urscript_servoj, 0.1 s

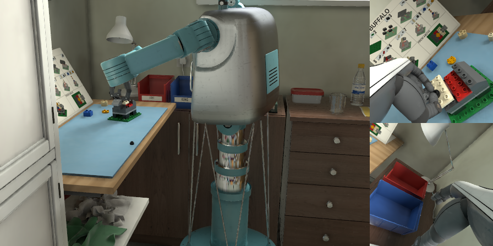R joints -9 59 65 131 82 -109 13, 300 -467 284, 0 0 -100, 100 0 0, 96, tips 15 -12 123, 21 106 124, 4 106 125. L joints 68 49 -81 130 31 -88 86, 439 169 89, 1 -4 -100, -99 -11 -1, 0, tips 18 -35 106, 19 -54 108, 6 -43 68. Torso joints 333. Base. Camera -590 1696 557, 41 -86 -29, -90 -43 0
servoj([-0.1588, 1.0355, 1.1431, 2.2805, 1.4244, -1.8957, 0.2214]) # right
rq_move(0) # right
set_thumb([0.015, -0.012, 0.123]) # right
set_index([0.021, 0.106, 0.124]) # right
set_middle([0.004, 0.106, 0.125]) # right
servoj([1.1854, 0.8515, -1.4100, 2.2743, 0.5371, -1.5285, 1.5080]) # left
rq_move(255) # left
set_thumb([0.018, -0.035, 0.106]) # left
set_index([0.019, -0.054, 0.108]) # left
set_middle([0.006, -0.043, 0.068]) # left
set_torso([0.333])
set_base([0.000, 0.000, 0.0000])

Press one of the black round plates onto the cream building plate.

servoj([-0.1586, 1.0355, 1.1433, 2.2815, 1.4248, -1.8961, 0.2225]) # right
servoj([1.1940, 0.8404, -1.4098, 2.2753, 0.5418, -1.5531, 1.5042]) # left
set_thumb([0.018, -0.034, 0.105]) # left
set_index([0.019, -0.055, 0.107]) # left
set_middle([0.006, -0.043, 0.069]) # left
